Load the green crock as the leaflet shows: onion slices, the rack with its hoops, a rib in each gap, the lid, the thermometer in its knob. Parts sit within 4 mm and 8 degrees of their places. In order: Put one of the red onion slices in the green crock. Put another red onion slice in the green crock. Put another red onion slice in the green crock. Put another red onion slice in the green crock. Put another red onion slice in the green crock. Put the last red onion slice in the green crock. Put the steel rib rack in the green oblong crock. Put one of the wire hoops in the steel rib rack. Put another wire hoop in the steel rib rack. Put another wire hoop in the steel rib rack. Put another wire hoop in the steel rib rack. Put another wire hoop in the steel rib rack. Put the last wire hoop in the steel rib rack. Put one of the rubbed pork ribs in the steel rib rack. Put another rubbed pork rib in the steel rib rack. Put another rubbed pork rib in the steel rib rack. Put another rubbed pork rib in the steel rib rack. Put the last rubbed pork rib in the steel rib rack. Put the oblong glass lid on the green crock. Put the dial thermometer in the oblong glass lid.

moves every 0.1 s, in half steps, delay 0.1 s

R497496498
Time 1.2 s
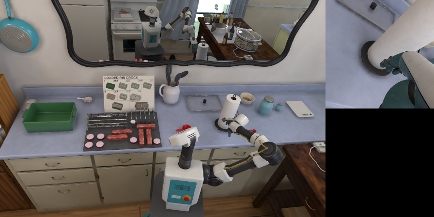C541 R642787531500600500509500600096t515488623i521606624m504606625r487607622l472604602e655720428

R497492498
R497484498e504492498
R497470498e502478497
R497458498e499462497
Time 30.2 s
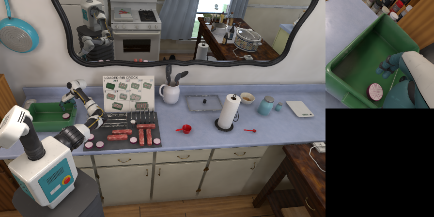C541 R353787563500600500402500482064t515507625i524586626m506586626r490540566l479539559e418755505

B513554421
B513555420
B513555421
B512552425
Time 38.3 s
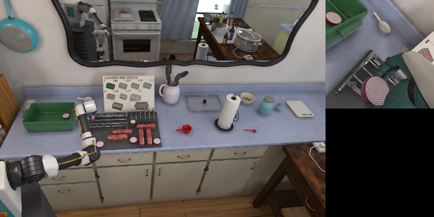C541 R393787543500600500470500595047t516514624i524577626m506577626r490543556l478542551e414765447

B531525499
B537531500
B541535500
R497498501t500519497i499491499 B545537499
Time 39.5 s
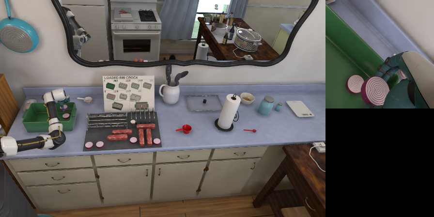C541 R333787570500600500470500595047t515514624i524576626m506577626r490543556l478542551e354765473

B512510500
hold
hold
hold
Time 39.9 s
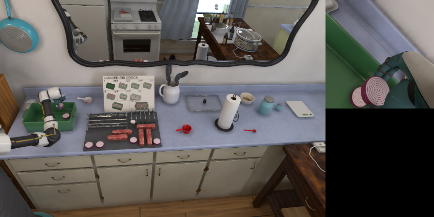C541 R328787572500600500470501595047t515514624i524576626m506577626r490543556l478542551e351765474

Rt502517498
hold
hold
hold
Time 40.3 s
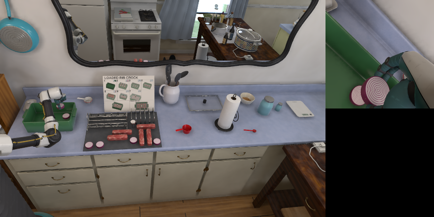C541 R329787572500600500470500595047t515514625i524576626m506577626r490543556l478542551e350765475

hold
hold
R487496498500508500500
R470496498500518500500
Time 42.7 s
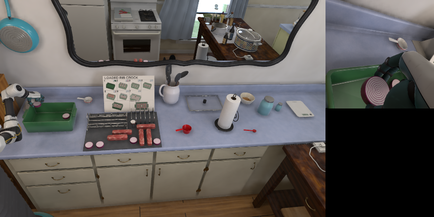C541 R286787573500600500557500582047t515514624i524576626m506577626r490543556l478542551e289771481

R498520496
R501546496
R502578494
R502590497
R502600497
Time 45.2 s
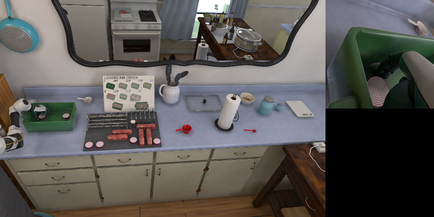C541 R287818573500600500558500582064t515507625i523586626m506586626r490541564l478540558e291779474

R498428496l500500501
R499406497
R507392497500496500500l501499501
R519388496500494500500l501499501
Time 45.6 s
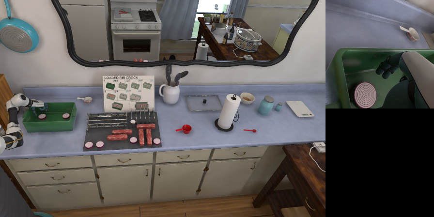C541 R287804573500600500558500582063t515507625i523586626m506586626r490541566l478540559e291778476

R548406494500486500500
R573428492500478500500
R579460491500476500500
R566480492500482500500
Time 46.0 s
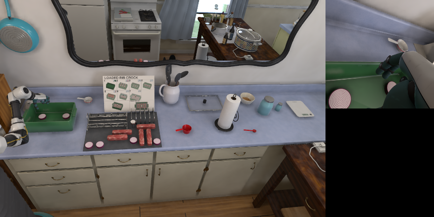C541 R300787572500600501547500588063t515507625i523586626m506586626r490541566l479539559e303776480

R535494495500490500500
hold
R497496498
hold
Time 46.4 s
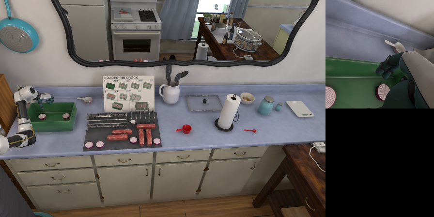C541 R304787572500600500543500591063t515507625i523586626m506586626r490541566l479539559e308777480

hold
R502496497500500500500
B499500499
B493499491
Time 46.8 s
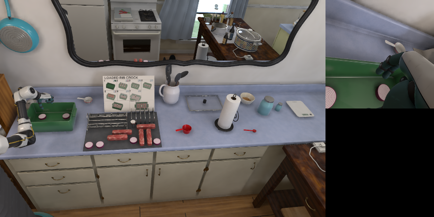C541 R304787572500600500543500590063t515507625i523586626m506586626r490541566l479539559e308777480

R498496496 B482498476
B469497459
B459496445
B452496436
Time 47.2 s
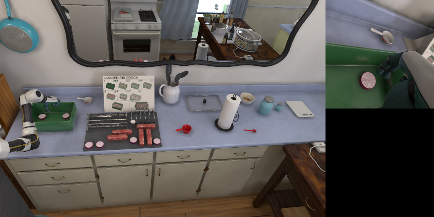C541 R323788561500600500550500587063t515507625i523586626m506586626r490541566l479539559e317777471

B450496432
B451496434
B456497440
B465497453
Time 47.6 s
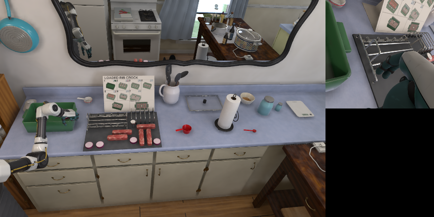C541 R365787528500600500566500575063t515507625i523586626m506586626r490541566l479539559e340777442

B477498468
hold
hold
hold
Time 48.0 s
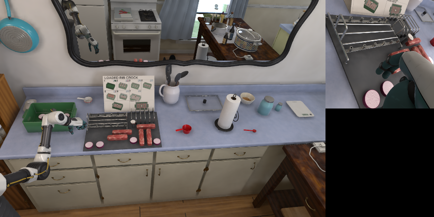C541 R378786513500600501571500570063t515507625i523586626m506586626r490541566l479539559e349776427

R525504493500492500500t500495500i500506500m500505500 B499500499
R554506471500484500500
R577524459500478500500
R577550463500476500500i500501499
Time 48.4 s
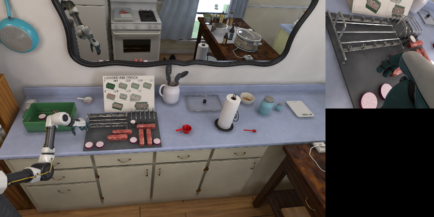C541 R384789512500600500567500575072t515503625i523591626m506590626r490541566l479539559e355777423

R556584478498480499500
R530600492500488500500
R508592496
R499568497
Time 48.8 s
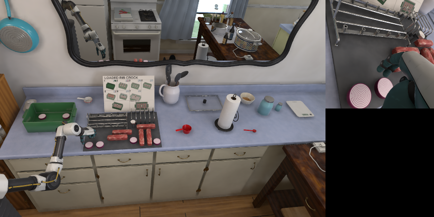C541 R395806507500600499557501582073t515503625i523591625m506591626r490541566l479539559e367779412

R498534496
hold
hold
R499496497
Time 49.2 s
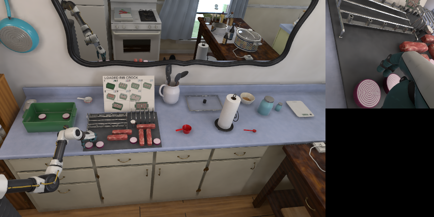C541 R395813507500600500558500582073t515503625i523591625m506591626r490541566l479539559e366782410

hold
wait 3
R493510500t500510500i500487501m500488500
R489522502501500498500
R489532502t500510500i500489500m500488500
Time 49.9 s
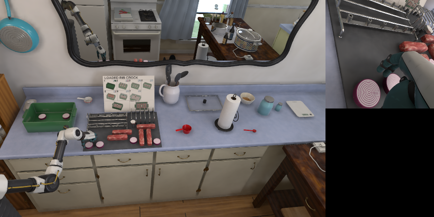C541 R395813507500600500558500582068t515505625i524588626m506588626r490541566l479539559e365782410

R493528500t500509499i500495499
R497518498t500502499m500498499
Rt501515498i499492499m500492497r500500498l500501498
Rt502529494i499485497m500485495r500500497l500500497
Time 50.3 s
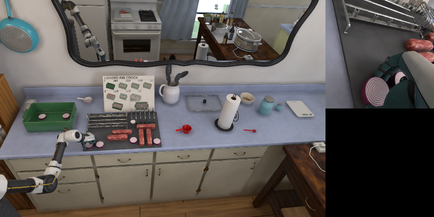C541 R393818508501600500558499582050t515513624i524577625m506578626r490541566l479539559e363783410

Rt503535492i499482497m500482495l501500497
Rr500500497l501501498
Rt502534491i498482496m499482495r500500497l501501498
Rt502530493i498484497m499484496l500500498
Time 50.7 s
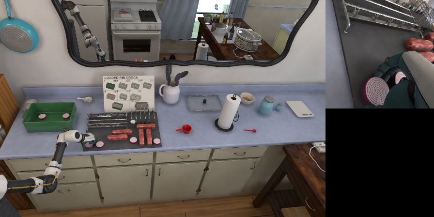C541 R394819508501600500558499582045t516515624i524575625m507576625r490541562l479540556e363783410

R498500499t502525495i498487498m500487497r499500497l500500498
R498484499t501521496i499489498m500489497l500500498
R498464496t501517497i499491498m500491498r500501497l500501498
R498432499t501514498i499493498m500492498l500501498
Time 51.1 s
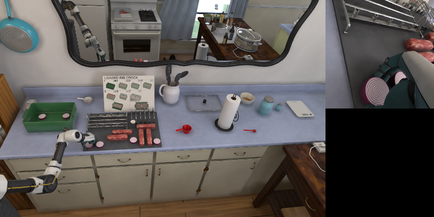C541 R394816508500600500558500582046t515514624i524575625m506576625r490541558l479540553e363783410

R497406498t501512499i499494499m500493499r500501498
R494392501t501513499r500501499l500501499
R488390504500504500500t501519497i499492499m500491498
R471402514500514500500t501521497i499491499m500490498r499501499
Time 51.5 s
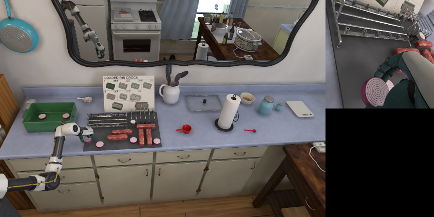C541 R393800508501600500558499582047t515513624i524575625m506576625r490542557l478542551e366780412

R454420521500522500500r499501499
R449452525497524501500
R456474521498520499500t501519497
R475492512500512500500t501517497m500491497
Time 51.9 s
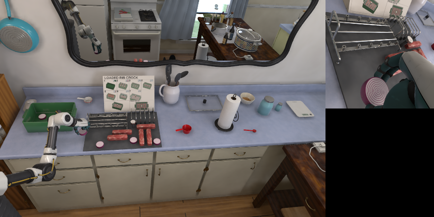C541 R384787513500600500569500572047t515514624i524575626m506576626r490543556l478542551e355776425

Rt501516498i499492499
hold
Rm500492498
hold
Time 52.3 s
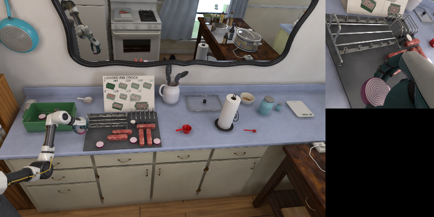C541 R384787514500600500571500570047t515513624i524575626m506576625r490543556l478542551e354775426

hold
hold
R496496499
hold
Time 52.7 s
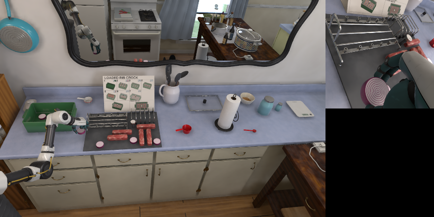C541 R383787514500600500571500570047t515513624i524575626m506576625r490543556l478542551e353775426

R497496498
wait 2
B503500504
B509498513
R497498501 B518497526
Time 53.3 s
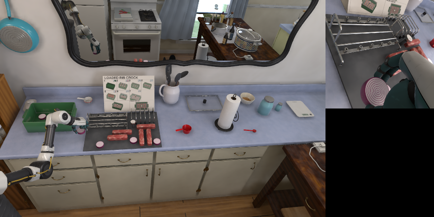C541 R383787514500600500571500571047t515513624i524575626m506576625r490543556l478542551e353775426

B528496539
B536495549
R495502511498500499500 B540494556
B543494561
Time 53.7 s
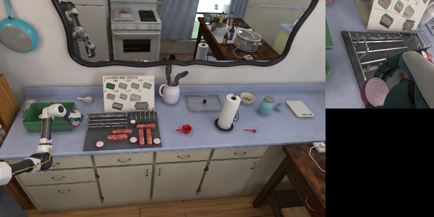C541 R367787534500600500563500577047t515513624i524575626m506576625r490543556l478542551e346775444

R497496498 B541494559
B538495555
B533496548
B526496536
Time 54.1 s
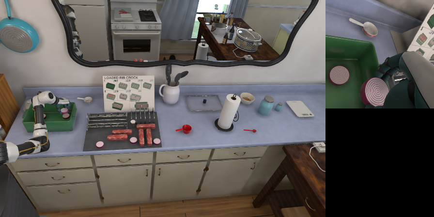C541 R333787567500600500547500588047t515513624i524575626m506576625r490543556l478542551e328776475

B517497523
hold
hold
hold
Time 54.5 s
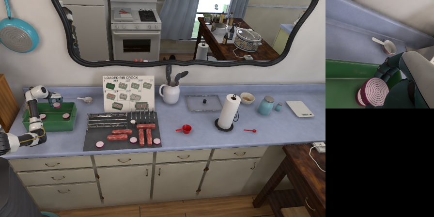C541 R322788575501600500542500591047t515513624i524575626m506576625r490543556l478542551e324776481

hold
hold
hold
hold
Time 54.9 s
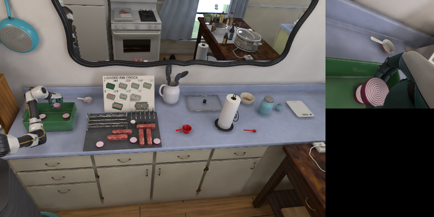C541 R322787574500600500543500590047t515513624i524575626m506576625r490543556l478542551e324775481

hold
hold
hold
hold
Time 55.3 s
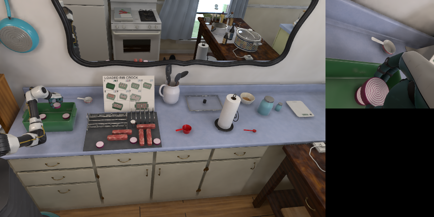C541 R322787574500600500543500591047t515513624i524575626m506576625r490543556l478542551e324775481

R480496501500508500500
R462500503500516500500
R443520505500522500500
R441546505500524500500t502517497
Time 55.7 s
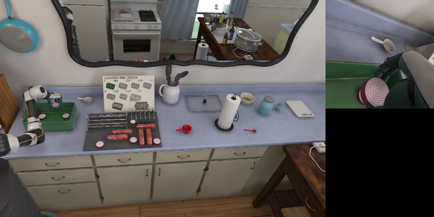C541 R319787575500600500547500588047t515513624i524575626m506576625r490543556l478542551e319775482

R454574503500518500500
R477588501
R495596497
R499594497502502501500
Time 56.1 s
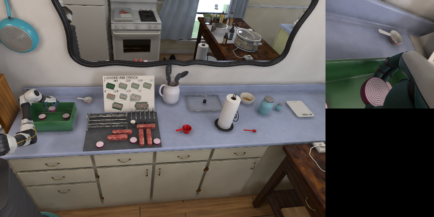C541 R310800576500600500557500582047t516513624i524575626m506576625r490543556l478542551e311776480

R499576497
R498554496
R498526496
hold
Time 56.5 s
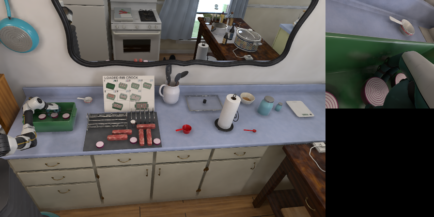C541 R310817576500600500558500582047t516513624i524575626m506576625r490543556l478542551e311779477

hold
R499496497
hold
Rt500509499i499496499m500496499
Rt501500500i500499500m500499500
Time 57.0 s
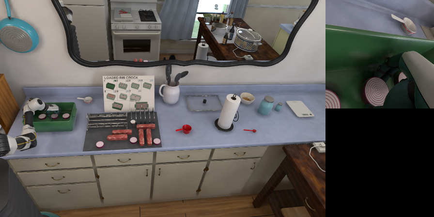C541 R310818576500600500558500582047t516513624i524575626m506576625r490543556l478542551e311780476

Rt500498500i500502500m500502500
Rt500496500i500504500m500504500
Rt499493500i500512500m500510500r500499502l500499501
Ri500510500r501497503l500500503
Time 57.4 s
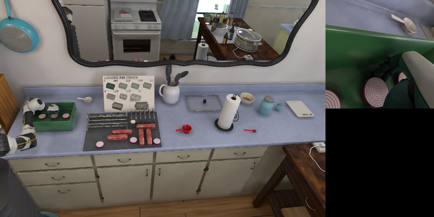C541 R310818576500600500558500582058t516508624i524581626m506581626r490542556l478542551e311780476

Rt499499500i500505500m500505500r500498506l500499504
Rr500499504
Rr500500503l501498505
Rr500500502l501498503
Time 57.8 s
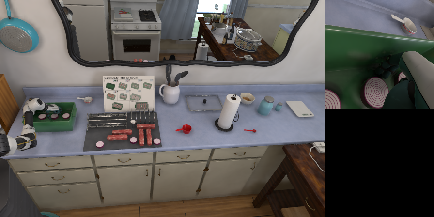C541 R310818576500600500558500582064t515507624i524586626m506586626r490540562l478541555e311780476

R499486497t500501500r500500502l501499503
R499468497r500500502
R499442497r500500502
R498414499r500500502l500500501
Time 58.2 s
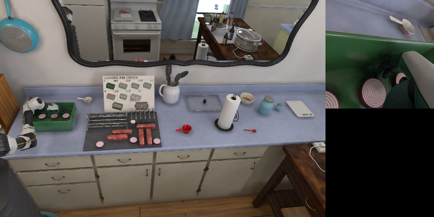C541 R310815576500600500558500582064t515507624i524586626m506586626r490540564l479539559e311779477

R504394498
R513384495
R536398486498502499500
R566422475498506499500
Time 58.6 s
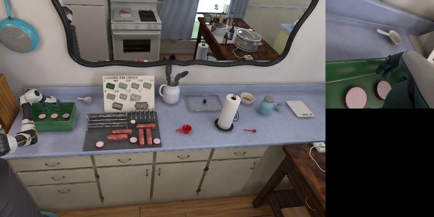C541 R312795576500600501558500582064t515508624i524586626m507586626r490540566l479539560e311776480

R592450469500508500500
R607476465500510500500
R599490466500508500500
R580494472498508499500
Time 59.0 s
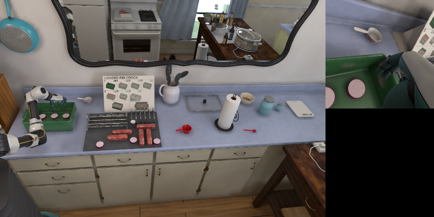C541 R332787569500600500563500578064t515508624i524586626m506586626r490540566l479539560e329777480

R549496483
R521496490
hold
hold
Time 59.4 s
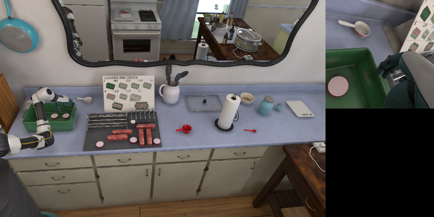C541 R339787567500600500564500577064t515508624i524586626m506586626r490540566l479539560e336776478

hold
hold
hold
R502496497
R502496497
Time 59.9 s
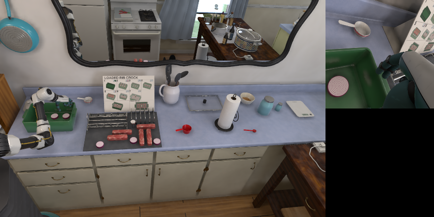C541 R339787567500600500564500577064t515508624i524586626m506586626r490540566l479539560e336776478

R502496497
hold
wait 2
B499501496
B498502484
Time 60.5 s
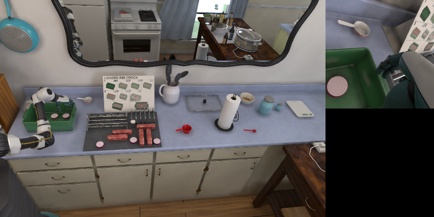C541 R339787567500600500564500577064t515508624i524586626m506586626r490540566l479539560e337776478

B495505466
B493507450
B491509439
B490510433
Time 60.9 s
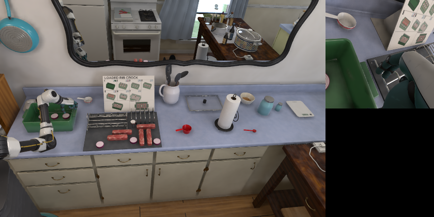C541 R353787560500600499571500571064t515508624i524586626m506586626r490540566l479539560e343776471

B490510433
B491510438
B493508450
B495505465
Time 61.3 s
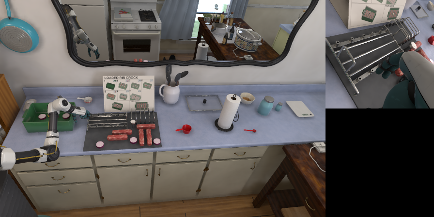C541 R380787536500600500583500556064t515508624i524586626m506586626r490540566l479539560e353776452

B497502482
hold
hold
hold
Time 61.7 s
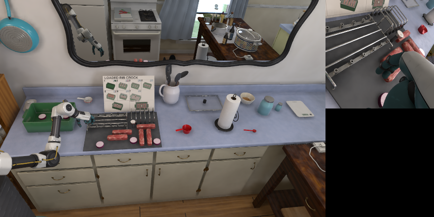C541 R389787528500600500586500550064t515508624i524586626m506586626r490540566l479539560e356776445

hold
hold
hold
hold
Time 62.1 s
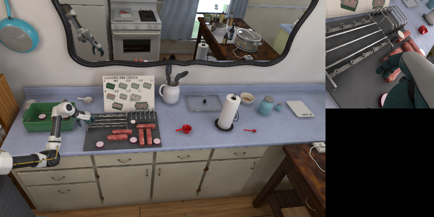C541 R388787528500600500586500550064t515508624i524586626m506586626r490540566l479539560e356776445

hold
R520496482500502500500t500495500i500505500m500505500
R542496464500506500500
R570498441500508500500
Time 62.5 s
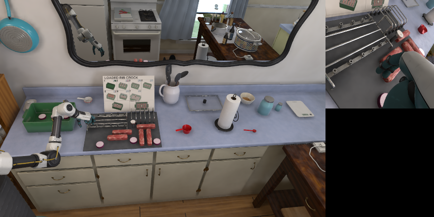C541 R391787527500600499587500550069t515505624i524589626m507589626r490540566l479539560e357776445

R582506430502510501500
R584526432502510501500
R573550441500508500500
R548578458500506500500
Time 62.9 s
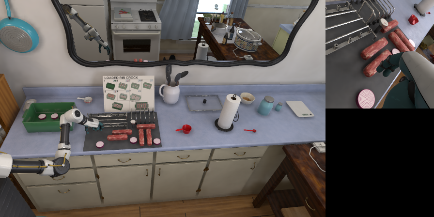C541 R407791514500600500590500544073t515503624i524591626m507591626r490540566l479539560e376772429

R526594477
R507590490
R499570497
R498536499
